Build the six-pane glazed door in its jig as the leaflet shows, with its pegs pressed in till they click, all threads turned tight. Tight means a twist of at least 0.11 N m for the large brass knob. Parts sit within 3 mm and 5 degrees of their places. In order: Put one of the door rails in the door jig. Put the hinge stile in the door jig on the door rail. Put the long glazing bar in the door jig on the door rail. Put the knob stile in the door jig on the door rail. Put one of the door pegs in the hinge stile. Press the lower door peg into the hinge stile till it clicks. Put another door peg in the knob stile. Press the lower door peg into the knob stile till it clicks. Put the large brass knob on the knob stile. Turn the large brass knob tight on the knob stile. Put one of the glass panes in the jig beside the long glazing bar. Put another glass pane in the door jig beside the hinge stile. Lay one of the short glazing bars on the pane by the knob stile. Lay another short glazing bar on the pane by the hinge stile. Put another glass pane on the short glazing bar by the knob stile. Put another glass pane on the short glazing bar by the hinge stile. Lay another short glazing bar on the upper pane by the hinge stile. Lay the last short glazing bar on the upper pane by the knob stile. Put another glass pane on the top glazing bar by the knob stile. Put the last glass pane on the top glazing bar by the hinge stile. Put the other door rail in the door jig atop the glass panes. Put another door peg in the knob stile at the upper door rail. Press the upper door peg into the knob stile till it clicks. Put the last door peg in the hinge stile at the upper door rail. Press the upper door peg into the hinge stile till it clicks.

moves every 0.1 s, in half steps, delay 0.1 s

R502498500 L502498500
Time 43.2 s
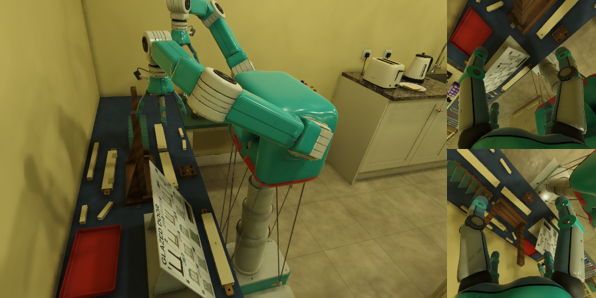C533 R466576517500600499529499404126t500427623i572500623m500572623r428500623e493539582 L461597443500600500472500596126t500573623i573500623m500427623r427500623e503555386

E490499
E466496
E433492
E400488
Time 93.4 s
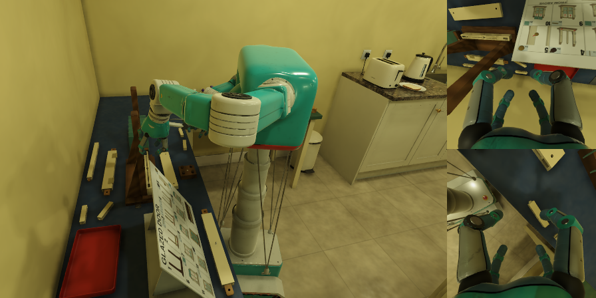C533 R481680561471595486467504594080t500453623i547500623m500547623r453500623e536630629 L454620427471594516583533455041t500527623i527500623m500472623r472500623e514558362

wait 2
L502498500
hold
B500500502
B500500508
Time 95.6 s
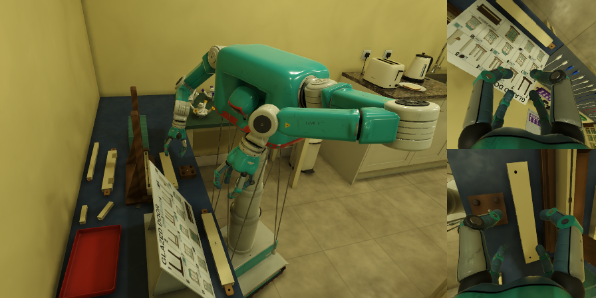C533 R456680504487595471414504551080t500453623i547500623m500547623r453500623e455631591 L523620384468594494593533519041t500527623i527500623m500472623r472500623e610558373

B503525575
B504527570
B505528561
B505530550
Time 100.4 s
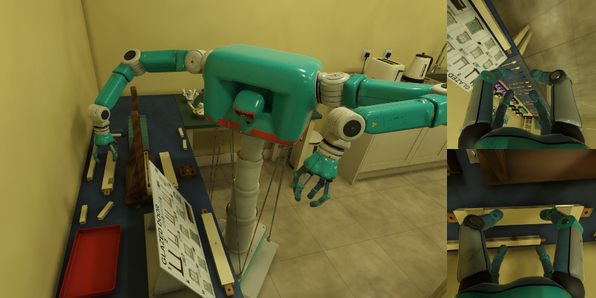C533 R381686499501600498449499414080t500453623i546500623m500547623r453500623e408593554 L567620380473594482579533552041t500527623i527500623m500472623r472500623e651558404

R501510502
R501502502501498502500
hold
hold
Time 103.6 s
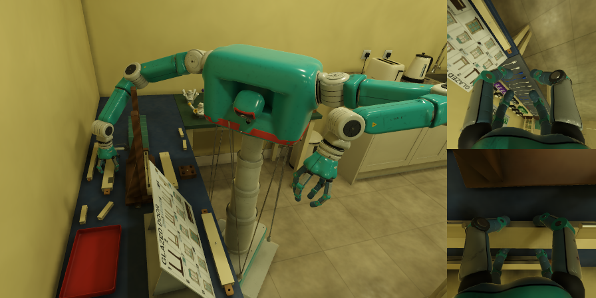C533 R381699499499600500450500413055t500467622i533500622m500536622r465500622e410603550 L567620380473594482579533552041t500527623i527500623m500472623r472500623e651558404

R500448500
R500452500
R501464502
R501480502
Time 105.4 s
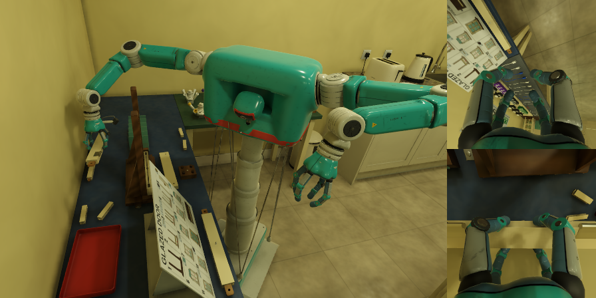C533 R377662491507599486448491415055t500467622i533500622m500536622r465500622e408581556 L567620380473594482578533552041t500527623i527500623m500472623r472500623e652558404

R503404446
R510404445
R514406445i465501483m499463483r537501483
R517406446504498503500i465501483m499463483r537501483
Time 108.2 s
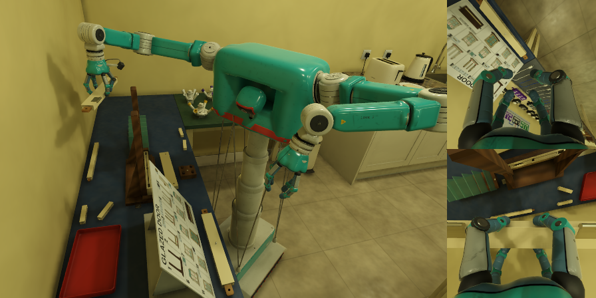C533 R389604500499600500434499425055t500467622i533500622m500536622r465500622e418571564 L549620387470594488587533536041t500527623i527500623m500472623r472500623e637558394

Ri465501483m497463483r537501482
Ri465501483m497463483r537501482
Ri465501483m497463483r537501482
Ri465501483m497463483r537501482
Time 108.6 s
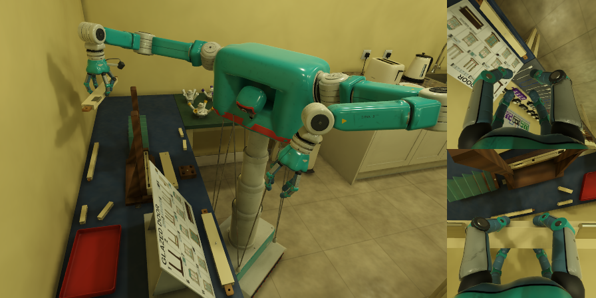C533 R389604500499600500434499425055t500467622i533500622m500536622r465500622e418571564 L549620387470594488587533536041t500527623i527500623m500472623r472500623e637558394

Ri465501483m497463483r537501482
R501496502497500503500i465501483m497463483r537501482 B500500500
R500496500492502506500i465501483m497463483r537501482
R502498499489506512500i465501483m497463483r537501482
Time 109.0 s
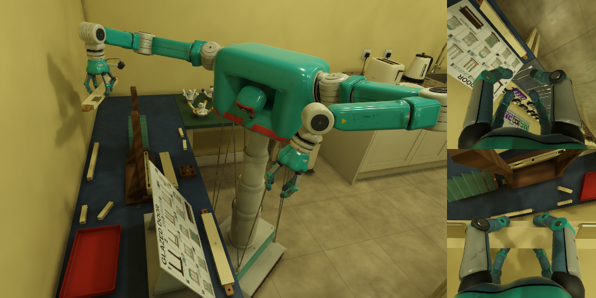C533 R389604500497600498434497425055t500467622i533500622m500536622r465500622e418571565 L549620387469594487587533536041t500527623i527500623m500472623r472500623e637558394

R503498500484508515500i465501483m497463483r537501482
R503498497478510518500i465502483m497463483r537502482
R502500490475510520500i465502483m497463483r537502482
R500502484474512521500i465502483m497463483r537502482
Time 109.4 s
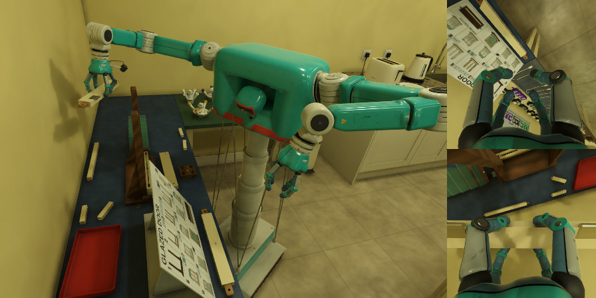C533 R389604499487598488431482430055t500467622i533500622m500536622r465500622e420571571 L550620388469594487587533536041t500527623i527500623m500472623r472500623e637558394

R502504480474512521500i465502483m497463483r537502482
R504504479474514521500i465502483m497463483r537502482
R504506476472514520500i465502483m497463483r537502482
R505510475471514518500i465502483m497463483r537502482
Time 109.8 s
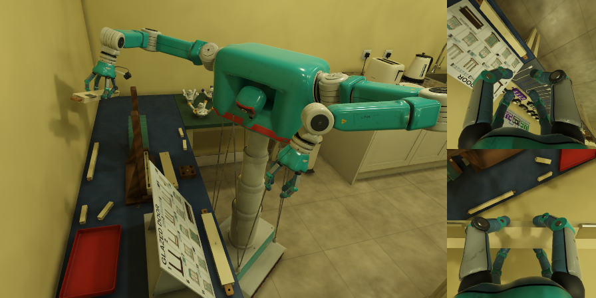C533 R389606494467590470430456445055t500467622i533500622m500536622r465500622e423570580 L550620388470594488587533536041t500527623i527500623m500472623r472500623e637558394

R510512474471514518500i465502483m497463483r537502482
R513514474471514518500i465502483m497463483r537502482
R515516475470514517500i465502483m497463483r537502482
R518518475471516515500i465502483m497463483r537502482
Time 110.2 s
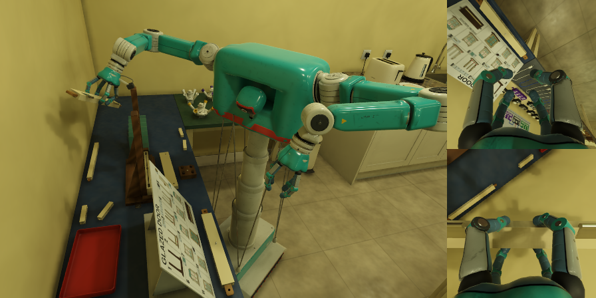C533 R390609488454578458432438461055t500467622i533500622m500535622r465500622e424572583 L550620388470594488587533536041t500527623i527500623m500472623r472500623e637558394

R522520477471516515500i465502483m497463483r537502482
R526522479470516514500i465502483m497463483r537502482
R530522483470516514500i465502483m497463483r537502482e499552493
R536524487470516514500i465502483m497463483r537502482e501560489
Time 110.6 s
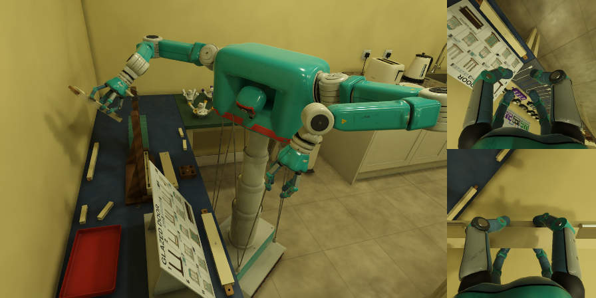C533 R395614482439559448437423487055t500467622i533500622m500535622r465500622e424582582 L550620388470594488587533536041t500527623i527500623m500472623r472500623e637558394

R541526487469518512500i465502483m497463483r537502482e503572487
R546528491469518512500i465502484m497463483r537502482
R555528494469518512500i465502484m497463483r537502482
R560530498469518512500i465502484m497463483r537502482
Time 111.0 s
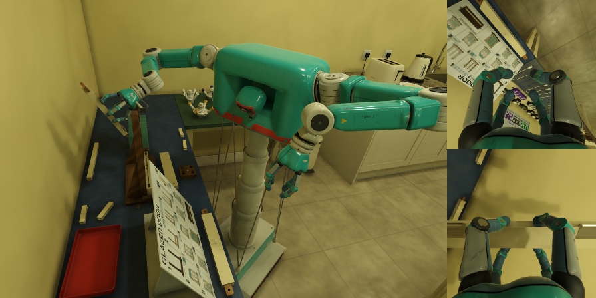C533 R403620480427541445444418513055t500467622i533500622m500535622r465500622e426600579 L550620388470594488587533536041t500527623i527500623m500472623r472500623e637558394

R567530500468518511500i465502483m497463482r537502482
R571530502468518511500i465502483m497463482r537502482
R579532503469520510500i466502483m497463482r537502482e554604464
R585532500470520511500i466502484m497463483r537502482e562600455
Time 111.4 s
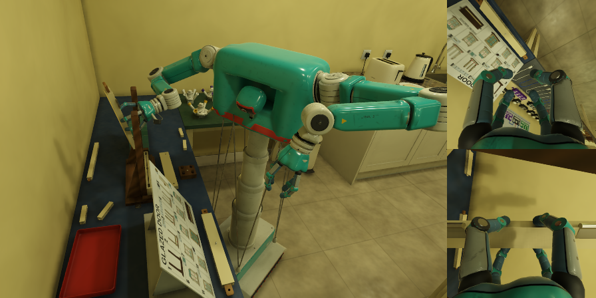C533 R417628480417522449454420539055t500467622i533500622m500535622r465500622e435623573 L550620388470594488587533536041t500527623i527500623m500472623r472500623e637558394

R591530495470522511500i466502484m497463483r537502482e572598446
R594530483473524511500i466502484m496463483r537502482e593602437
R592528464476524512500i466502484m496463483r537502482e623602429
R573524444485522510500i466502484m496463483r537502482e629584424
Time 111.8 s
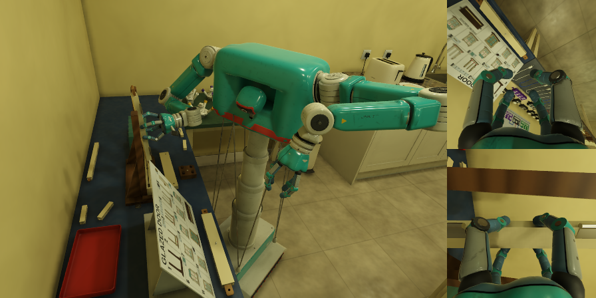C533 R437635477409506460468428561055t500467622i533500622m500535622r465500622e455645559 L550620388470594487587533536041t500527623i527500623m500472623r472500623e637558394

R540518429493520508500i466502484m496463483r537502482e603552417
R508514434499514506500i466502484m496463483r537502482e554520430
R488512456i466502484m496463483r537502482
R484508480i466502484m496463483r537502482
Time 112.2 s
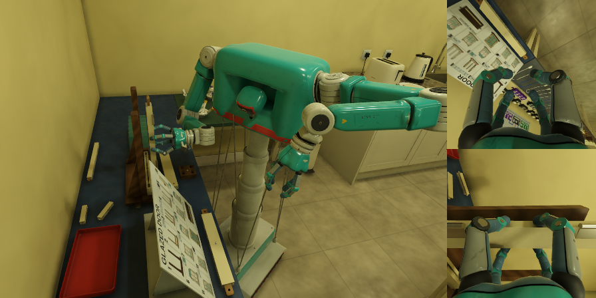C533 R443640464404500472480429568055t500467622i533500622m500535622r465500622e470651545 L550620387469594487587533536041t500527623i527500623m500472623r472500623e637558394

Ri466502484m496463483r537502482
R500496500i466502484m496463483r537502482
Ri466502484m496463483r537502482
Ri466502484m496463483r537502482
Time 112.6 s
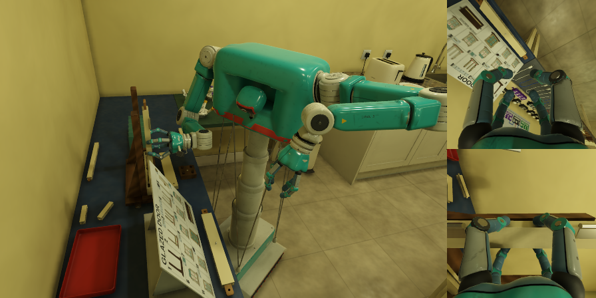C533 R441641462404500472480429568055t500467622i533500622m500535622r465500622e469651545 L550620388469594488587533536041t500527623i527500623m500472623r472500623e637558394

Ri466502484m496463483r537502482
Ri466502484m496463483r537502482
Ri466502484m496463483r537502482
Ri466502484m496463483r537502482
R497502500i466502484m496463483r537502482
R493508498502500499500i466502484m496463483r537502482
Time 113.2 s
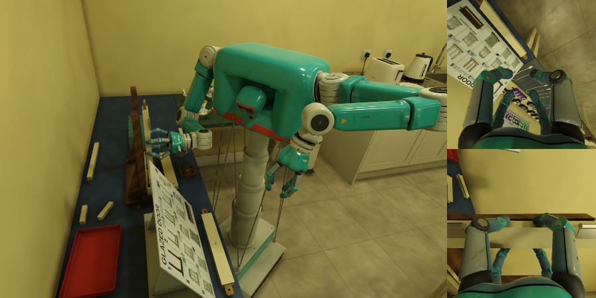C533 R441641462404500472480429568055t500467622i533500622m500535622r465500622e469651545 L550620388469594487587533536041t500527623i527500623m500472623r472500623e637558394

R487510497i466502484m496463483r537502482
R485512497502502499500i466502484m496463483r537502482
R487514497i466502484m496463483r537502482
R496514498i466502484m496463483r537502482
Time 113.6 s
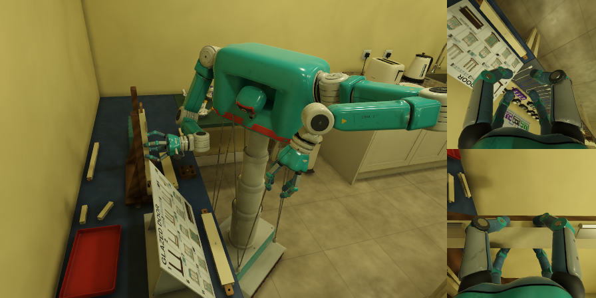C533 R438644461404501473480429567055t500467622i533500622m500535622r465500622e469651545 L550620388469594487587533536041t500527623i527500623m500472623r472500623e637558394

R500514500i466502484m496463483r537502482
R501512502i466502484m496463483r537502482
R501508502i466502484m496463483r537502482
R503504500i466502484m496463483r537502482
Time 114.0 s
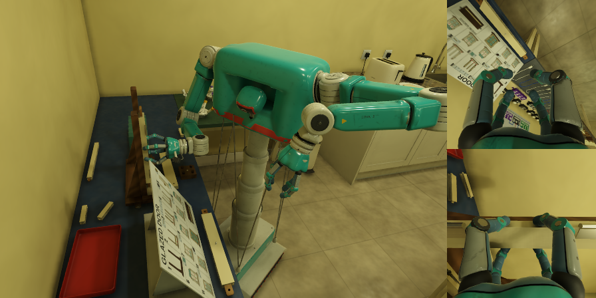C533 R438647461404501473480429567055t500467622i533500622m500535622r465500622e469651545 L550620388470594487587533536041t500527623i527500623m500472623r472500623e637558394

Ri466502484m496463483r537502482
Ri466502484m496463483r537502482
Rt500524490i466502484m496463482r537502481
R501502502i466502484m496463482r537502481
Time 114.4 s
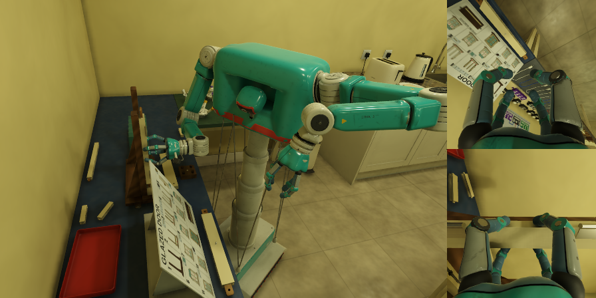C533 R438648461404501473480429567055t500467622i533500622m500535622r465500622e469651545 L550620388469594487587533536041t500527623i527500623m500472623r472500623e637558394

R501508502i466502484m496463482r537502481
R501514502i466502484m496463482r537502481
R501518502i466502484m496463482r537502481
R501518502i466502484m496463482r537502481
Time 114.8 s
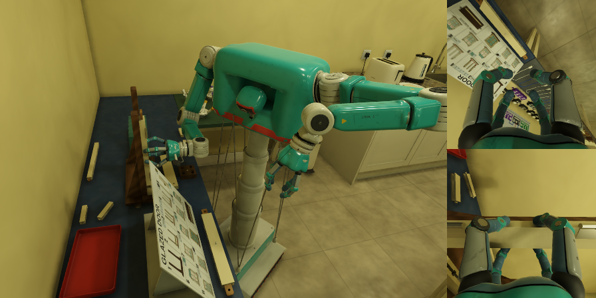C533 R438650461404501473480429567055t500467622i533500622m500535622r465500622e470652545 L550620388469594487587533536041t500527623i527500623m500472623r472500623e637558394

R501518502i466502484m496463482r537502481
R503512500i466502484m496463482r537502481
Ri466502484m496463482r537502481
Ri466502484m496463482r537502481
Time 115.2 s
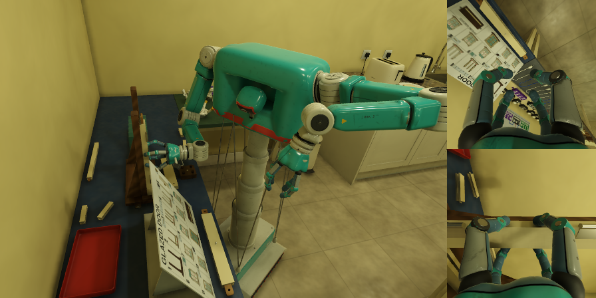C533 R438654461404500473481429567055t500467622i533500622m500535622r465500622e471652546 L550620388469594487587533536041t500527623i527500623m500472623r472500623e637558394

Ri466502485m496463483r537502482
Rt500524491i466502485m496463483r537502482
Rt500513496i482501494m497480494r521501493
Rt500500499i499500500m500499500r501500500
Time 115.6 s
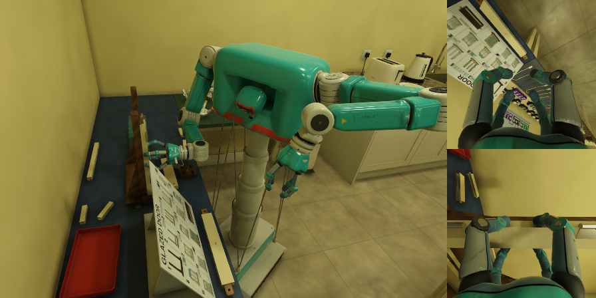C533 R438654461404501473481429567055t500467622i533500622m500535622r465500622e471652546 L550620388469594487587533536041t500527623i527500623m500472623r472500623e637558394

Rt500499500i501500500m500501500r499500500
Rt500498500i502500500m500502500r498500500
Rt500497500i503500500m500503500r497500500
Rt500493500i507500500m500506500r494500500
